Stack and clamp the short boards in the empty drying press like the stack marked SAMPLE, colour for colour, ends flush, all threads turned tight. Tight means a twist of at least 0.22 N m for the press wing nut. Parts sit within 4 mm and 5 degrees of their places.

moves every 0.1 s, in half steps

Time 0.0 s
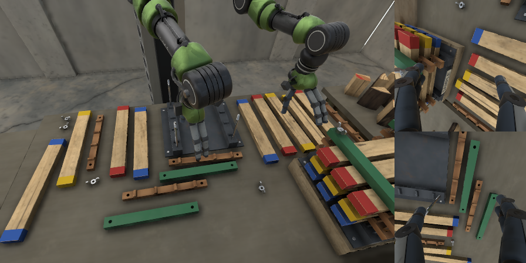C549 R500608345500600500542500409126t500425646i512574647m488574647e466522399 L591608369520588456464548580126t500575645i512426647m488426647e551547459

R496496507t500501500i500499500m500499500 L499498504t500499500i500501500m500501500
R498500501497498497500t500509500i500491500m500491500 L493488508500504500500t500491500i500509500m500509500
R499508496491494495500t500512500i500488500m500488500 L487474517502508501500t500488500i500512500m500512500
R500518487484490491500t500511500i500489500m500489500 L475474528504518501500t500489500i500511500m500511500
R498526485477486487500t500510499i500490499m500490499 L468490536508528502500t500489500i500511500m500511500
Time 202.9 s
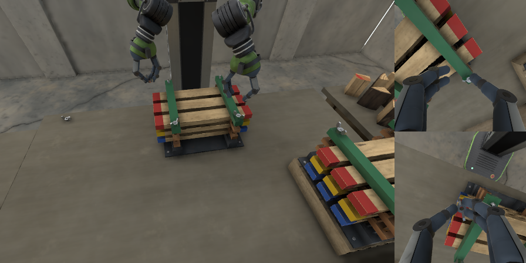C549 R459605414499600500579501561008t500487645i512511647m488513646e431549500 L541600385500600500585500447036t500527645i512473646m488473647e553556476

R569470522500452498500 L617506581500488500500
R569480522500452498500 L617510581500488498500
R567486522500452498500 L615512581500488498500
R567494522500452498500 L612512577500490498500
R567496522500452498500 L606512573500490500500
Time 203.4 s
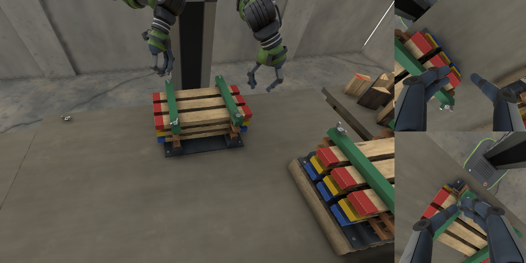C549 R473601418500600500554500584008t500487645i512511647m488513646e422549495 L565602401500600500589500454037t500528646i512473646m488473647e558557495

R567498520500452498500 L594510566500490498500
R567498520500452498500 L579508557500492498500
R567500520500452498500 L561506544500494498500
R567500520500452498500 L544506531
R567500522500452498500 L527502518
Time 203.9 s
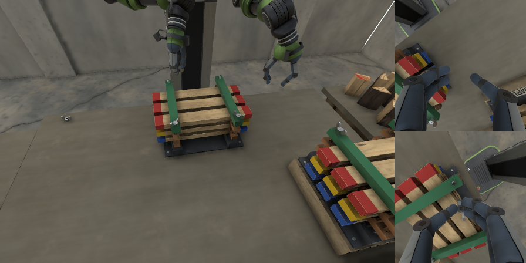C549 R487600422500600500522500598008t500487645i512511647m488513646e419550488 L581603412500600500591500459037t500528646i512473646m488473647e556556505

R567498520500452498500 L511500509500498500500
R567498520500450498500 L504500504
R567498520500450498500
R567498522500452498500
R567498522500452498500
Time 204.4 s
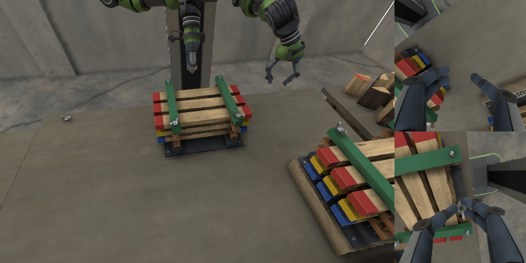C549 R501600426501600500487500599008t500487645i512511647m488513646e421552481 L583604413500600500591500459037t500528646i512473646m488473647e555556505

R567498520500452498500
R567498520500452498500
R567498520500452498500
R565498520500452498500
R565498520500452498500
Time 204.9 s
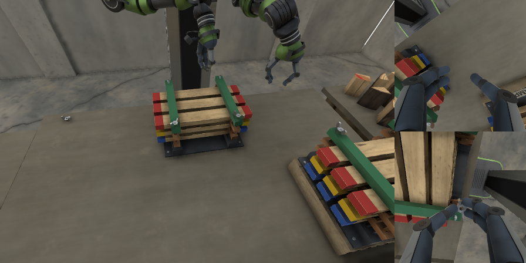C549 R515600430501600500454500589008t500487645i512511647m488513646e426554476 L583604413500600500591500459037t500528646i512473646m488473647e555556505

R561500520500456498500
R553502517500462498500
R545504515500468498500
R533508512500474498500
R523510509500480500500
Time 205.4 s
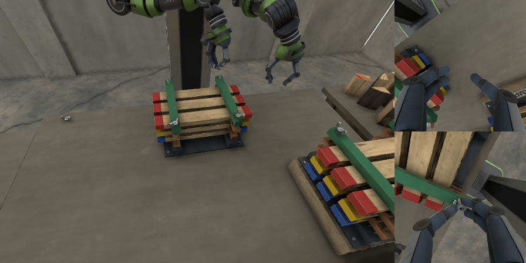C549 R526601433502600501432501573008t500487645i512511647m488513646e431555474 L583604413500600500591500459037t500528646i512473646m488473647e555556505

R514508505
hold
hold
R500500502
hold
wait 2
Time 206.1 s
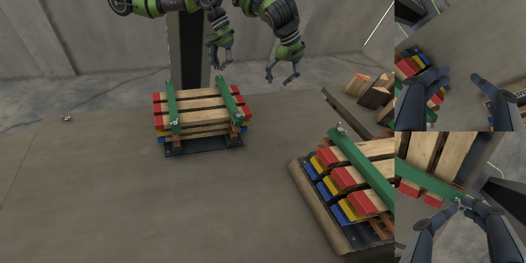C549 R528602434502600501428501570008t500487645i512511647m488513646e433556473 L583604413500600500591500459037t500528646i512473646m488473647e555556505

R504504496502500500500
R511510491504500502500
R513518489506500502500
R511522489504500504500
R506524494
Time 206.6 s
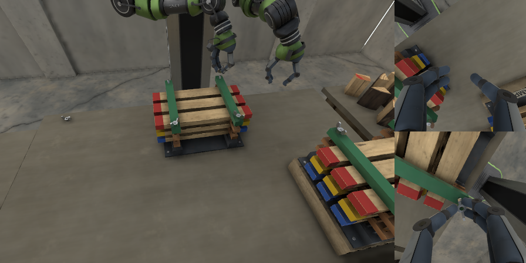C549 R529605432500600503428498570008t500487645i512511647m488513646e436556472 L583604413500600500591500459037t500528646i512473646m488473647e555556505

R502524498
R500518500
R500514502
R500510502
R500508502
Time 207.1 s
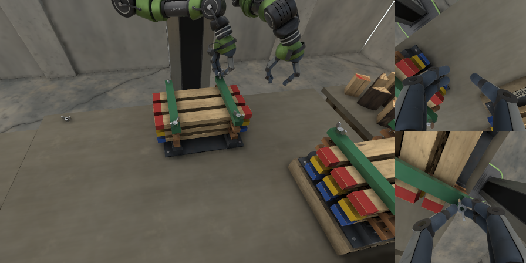C549 R530608432499600503428497570008t500487645i512511647m488513646e437556472 L583604413500600500591500459037t500528646i512473646m488473647e555556505

hold
Ri500493497m500491496
R500502502t500505498i500494497m500492496
Ri500495498m500493497
hold
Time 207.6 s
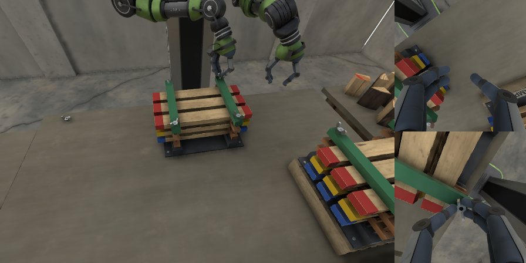C549 R530609432499600503428497570008t500486645i512511646m488512646e437556472 L583604413500600500591500459037t500528646i512473646m488473647e555556505

Ri500496499m500495498
hold
hold
R500504502
R500506502
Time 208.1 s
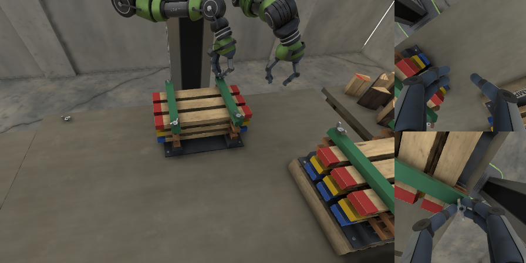C549 R530609432499600503428497570008t500486645i512511647m488512646e437556472 L583604413500600500591500459037t500528646i512473646m488473647e555556505

R500508502
R500506502t500505499m500495498
R500498502496500498500t500502499i500498499m500498499
R500490504494500498500t500499500i500501500m500501500
R496486504t500497500i500502500m500502500
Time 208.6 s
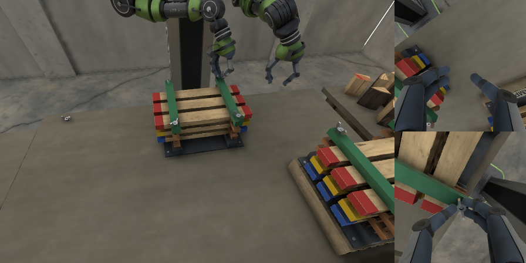C549 R530610432500600501428499570011t500485646i512513647m488513646e436556472 L583604413500600500591500459037t500528646i512473646m488473647e555556505

R490484501t500496500i500503500m500503500
R470490500498500500500t500496500i500504500m500504500
R452496501t500489500i500513500m500512500
R443498517t500490500
R448500535t500492500
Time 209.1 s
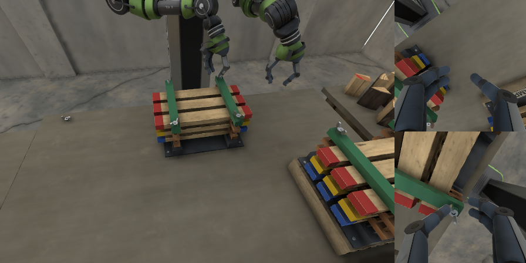C549 R523608433501600500428500570035t500472646i512524647m488524646e430555475 L583604413500600500591500459037t500528646i512473646m488473647e555556505

R469500552t500497500m500504501
R493500558
R521502551500502500500t500503499
R544500541t500504499
R555500511
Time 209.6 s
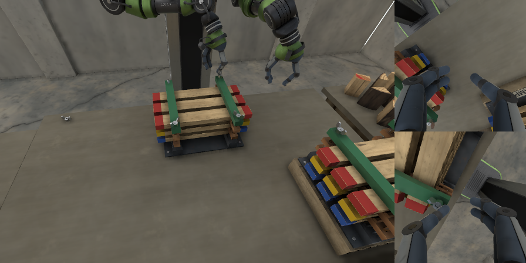C549 R523608441501600500429501571037t500473645i512526647m488527647e426554473 L583604413500600500591500459037t500528646i512473646m488473647e555556505

R555500485502500500500
R534500462
R509502448500502500500
R481500453500502500500t500496501
R458502463
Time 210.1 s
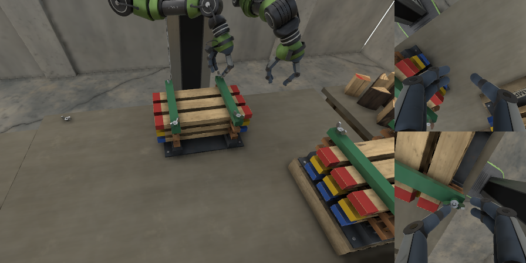C549 R528608434500600500430500571036t500473645i512526647m488527647e433556473 L583604413499600500591500459037t500528646i512473646m488473647e555556505

R447500489t500496501
R445500515500502500500
R462500540
R483500553
R511500553500502500500t500504500
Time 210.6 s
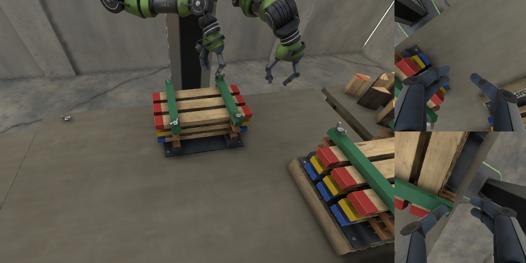C549 R520608438500600500430500572042t500467646i512526647m488527647e425554475 L583604413500600500591500459037t500528646i512473646m488473647e555556505

R535500544500502500500t500506499
R553500523
R558500499
R544500473500500500500
R525500453
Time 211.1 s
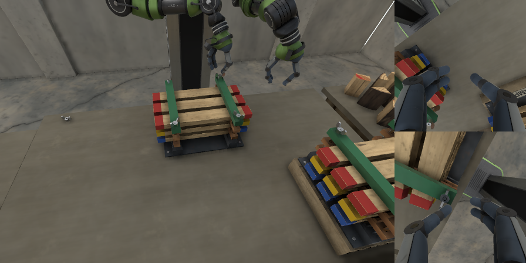C549 R528609439500600500431500572034t500476645i512526647m488527647e431555471 L583604413500600500591500459037t500528646i512473646m488473647e555556505

R495500450500502500500t500497501
R469502456t500496501
R449502479t500495501
R442502500500502500500
R452500529t500498500
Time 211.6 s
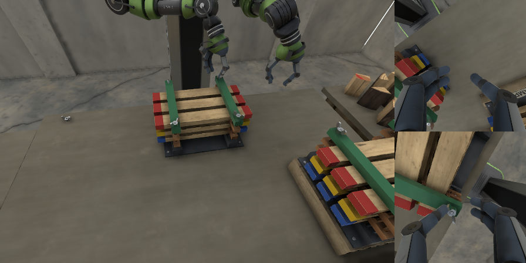C549 R522609434500600500432500573041t500469646i512526647m488527647e429555474 L583604413500600500591500459037t500528646i512473646m488473647e555556505

R469500548t500501500
R499500556500502500500
R523500549t500505500
R548500535t500506499
R557500513t500504499
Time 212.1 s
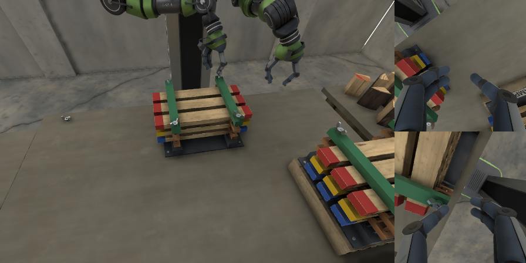C549 R524609442500600500433500574037t500472646i512526647m488527647e426554472 L583604413500600500591500459037t500528646i512473646m488473647e555556505

R553500485500500500500t500503499
R536500462500502500500
R507500450t500497501
R479500453t500496501
R458500467t500495501
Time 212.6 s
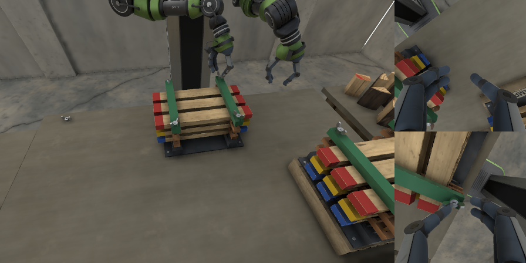C549 R528609435500600500433500575035t500474645i512526647m488527647e433556472 L583604413499600500591500459037t500528646i512473646m488473647e555556505

R445500487500502500500t500495501
R445502515
R458500540
R485502553
R511504555500502500500t500504500
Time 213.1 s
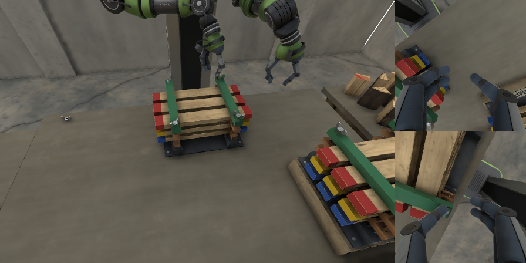C549 R520609438500600500434500575042t500467646i512526647m488527647e425554474 L583604413500600500591500459037t500528646i512473646m488473647e555556505

R536504542t500505499
R555506525t500504499
R556504497
R546504473t500501500
R521502457
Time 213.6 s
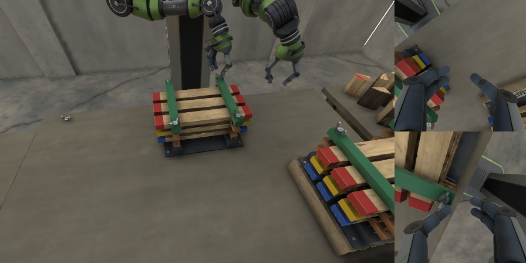C549 R529610440501600500435500576034t500476645i512526647m488527647e432556471 L583604413500600500591500459037t500528646i512473646m488473647e555556505

R495502454500502500500t500497501
R480502465500516500500t500495501
R477502481500530500500t500495501
R480502493500542502500t500495501
R484502501498548502500
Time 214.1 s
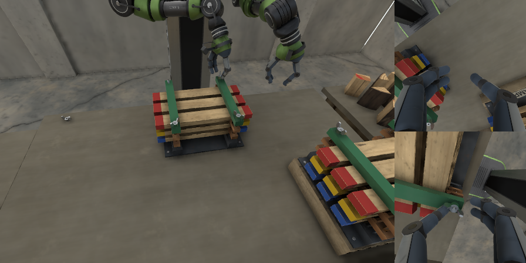C549 R527610434501600501447500585040t500470646i512526647m488527647e434556472 L583604413500600500591500459037t500528646i512473646m488473647e555556505

R486502505498550502500
R486502507498550500500
R487502509500550500500t500502500
R487500511500550502500
R489500515500550502500t500504499
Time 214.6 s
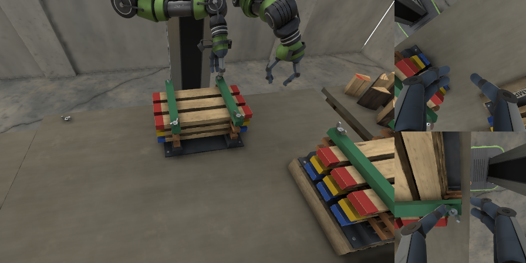C549 R526610435501600500479500598042t500467646i512526647m488527647e436556470 L583604413500600500591500459037t500528646i512473646m488473647e555556505

R491500515500548502500t500505499
R493502516500546502500t500506499
R495500516500540502500t500507499
R493500514500528502500t500508498
Rt500509498
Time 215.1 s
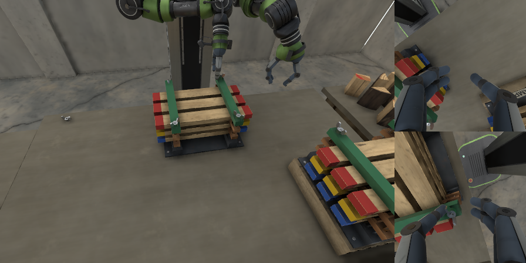C549 R526611437501600499506501600042t500468646i512526647m488527647e441557469 L583604413499600500591500459037t500528646i512473646m488473647e555556505

Rt500510498
Rt500510498
Rt500511498
hold
Rt500511498
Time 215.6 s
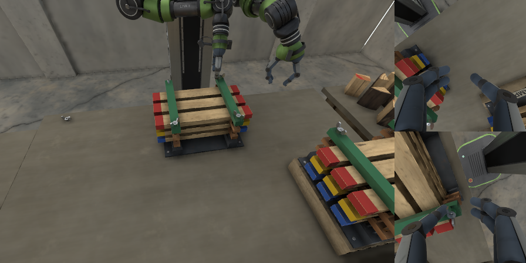C549 R526611437501600500507500600040t500469646i512526647m488527647e441557469 L583604413500600500591500459037t500528646i512473646m488473647e555556505

Rt500512497
R494500508
Rt500512497
hold
Rt500512497
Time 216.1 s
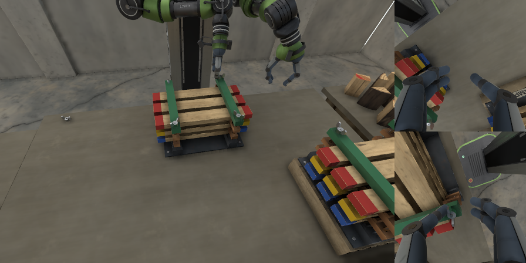C549 R526611437500600500507500600039t500471646i512526647m488527647e441557469 L583604413500600500591500459037t500528646i512473646m488473647e555556506

R498498506 L508498502500498498500
R504498502 L526498504500494498500
R508496500t500512497 L552498503500488500500
L578498509500482500500
R506496504 L599498518500478500500
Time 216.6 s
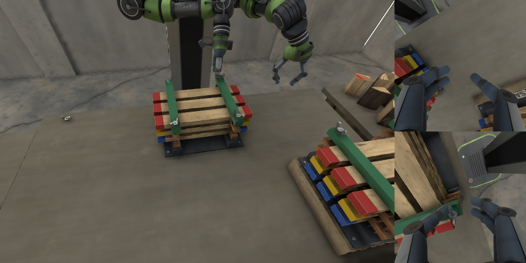C549 R526611436500600500507500600036t500474645i512526647m488527647e443557469 L592604413500600500594500466037t500528646i512473646m488473647e554556503

L614498535500472500500
R501498514500506500500t500509498 L613498557500468500500
R496498528500518500500t500508498 L605498580500466498500
R498500538500530500500 L586498597500468498500
R505500542500538500500t500509498 L567498610500470498500
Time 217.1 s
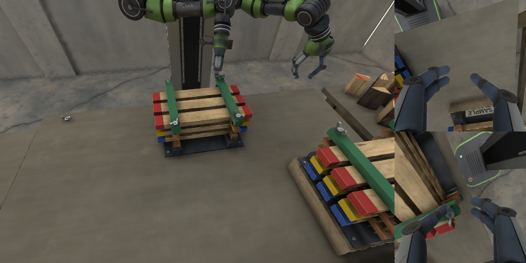C549 R527611439500600499518500598040t500469646i512526647m488527647e443557468 L614604426499600500599501487037t500528646i512473646m488473647e550556501

R514500537500542500500 L546498609500474498500
R520500531500542500500t500514497 L530498600500478498500
R523500525502540500500 L517498583502484498500
R523502519502536500500t500519496 L512498565500488498500
R521502515502526500500t500522496 L507498543
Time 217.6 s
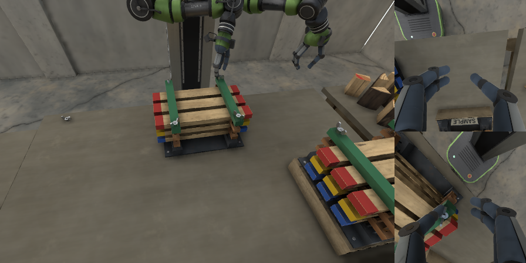C549 R530611442500600499545501589046t500463646i512526647m488527647e451557467 L619604443500600500600500501037t500528646i512473646m488473647e542554505

R517500515502516500500t500524495 L504500526
Rt500525495
R509500515t500527494
Rt500528493
Rt500530493
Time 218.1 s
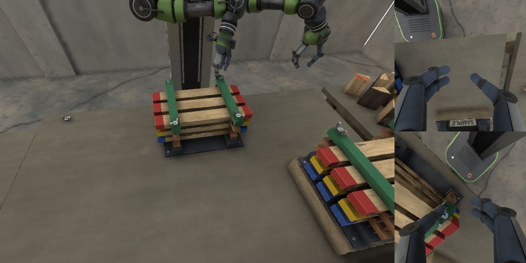C549 R530611442499600499550501587045t500465646i512526647m488527647e454557467 L619604445500600500600500502037t500528646i512473646m488473647e540554506

R509500515t500530492
Rt500531492
Rt500531491 L504500506
Rt500531490
Rt500531490
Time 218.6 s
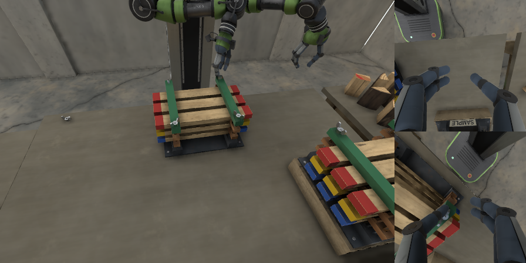C549 R530611442499600499550501587038t500472646i512526647m488527647e454557467 L619604445500600500600500501037t500528646i512473646m488473647e540554506

Rt500529490 L504500506
hold
Rt500524491
hold
R513498511t500523491
R506498506t500522492
R496494502t500521492
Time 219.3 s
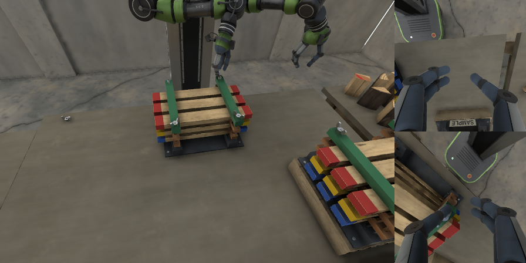C549 R529611442499600499550501587034t500476645i512526647m488527647e453557467 L619603446500600500600500502037t500528646i512473646m488473647e540554505

R494478502500496496500
R498458502500492494500t500516494
R498448498500484498500t500495502
R498446494500472500500t500482507
R498452492500462502500t500480507
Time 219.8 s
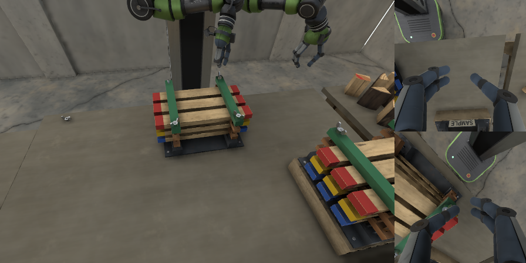C549 R529604442501600500543500590023t500487642i512526647m488527647e451557467 L620604446500600500600500502037t500528646i512473646m488473647e540554506

R497460490500456502500t500486504
R498474492500452500500t500493501
R498486492500452500500t500497500
R498494494500450500500
R498498492498450500500t500499500
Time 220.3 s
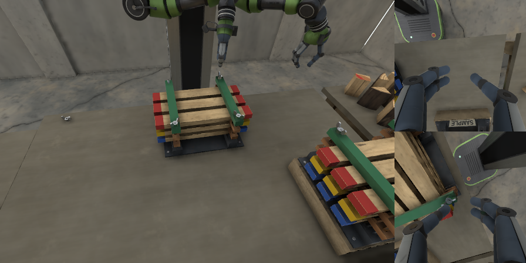C549 R529598440500600500511500599037t500473645i512526647m488527647e447557468 L620604446500600500600500502037t500528646i512473646m488473647e540554505

R498500492498450498500
R498500492500452498500
R498500492500452498500
R498498492500452498500
R498500492500450500500
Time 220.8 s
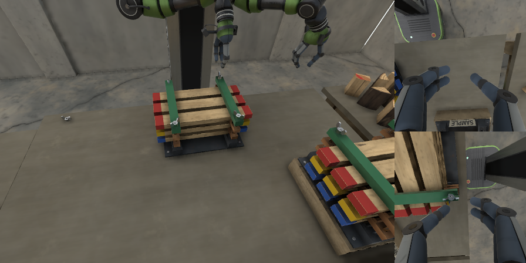C549 R529598438500600500476500597037t500472645i512526647m488527647e441557469 L620604446500600500600500502037t500528646i512473646m488473647e540554505

R498502492500452500500
R500508492500452498500
R500514492500456498500
R498518494500460498500
R498518494500466500500
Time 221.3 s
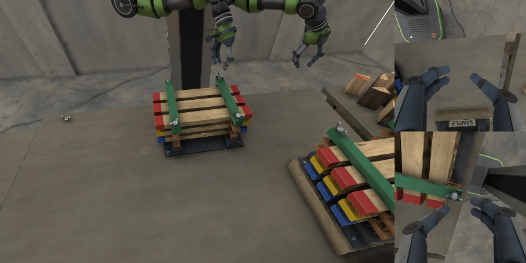C549 R529600436500600500445500584037t500472645i512526647m488527647e436556471 L620604446500600500600500502037t500528646i512473646m488473647e540554505

R498516496500474500500
R498516498500482500500
R498512500500490498500
hold
hold
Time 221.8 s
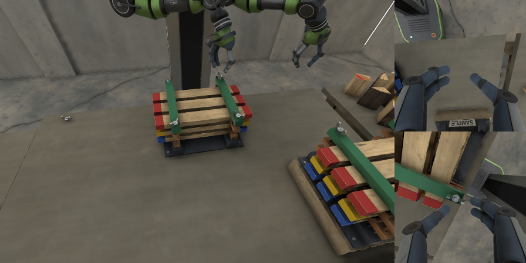C549 R529603435500600501435500576037t500472645i512526647m488527647e435556472 L620604446500600500600500502037t500528646i512473646m488473647e540554505

hold
hold
R502514504
R502526506498500500500
R502538506
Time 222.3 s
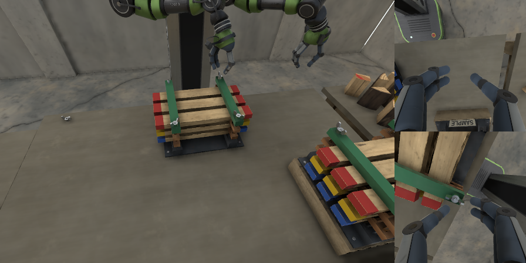C549 R529606436500600500435500576037t500472645i512526647m488527647e435556472 L620604446500600500600500502037t500528646i512473646m488473647e540554505

R498538504
R494530498
R488516495500502500500
R486506493500514500500
R484502493500528500500
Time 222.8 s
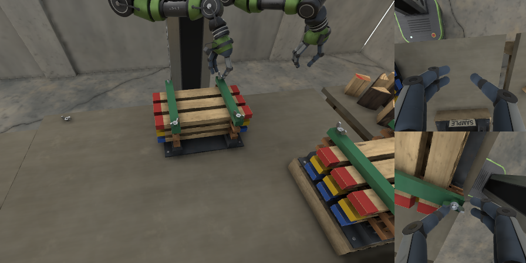C549 R528611435501600500438500578038t500472645i512526647m488527647e434556472 L620604446500600500600500502037t500528646i512473646m488473647e540554505

R486500497500538500500
R486500499500544502500
R484500499500546502500
R480502499500548502500t500502500
R476502501498548502500
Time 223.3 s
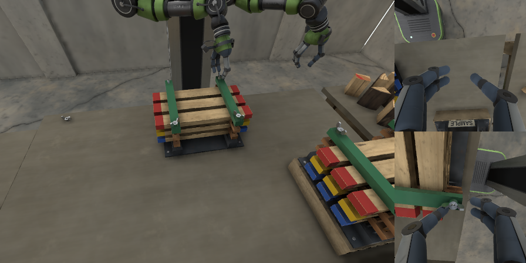C549 R529610436502600501462500593040t500469646i512526647m488527647e436556471 L621604446500600500600500502037t500528646i512473646m488473647e540554506

R474502500498550504500t500503500
R470502502500548506500t500504499
R468504502500542506500t500505499
R464504502500532506500t500506499
Rt500507498
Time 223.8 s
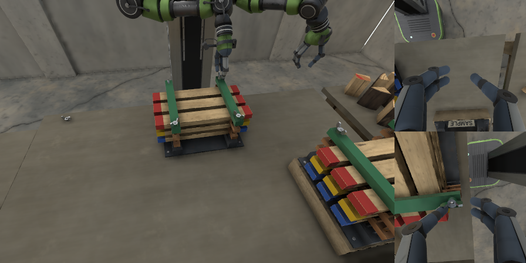C549 R531610436503600500484500599041t500469646i512526647m488527647e439557469 L621604446500600500600500502037t500528646i512473646m488473647e540554506

hold
Rt500508498
Rt500508498
Rt500509498 L492496502
R472502500 L484496495
R496500502t500510497 L471494484500498500500
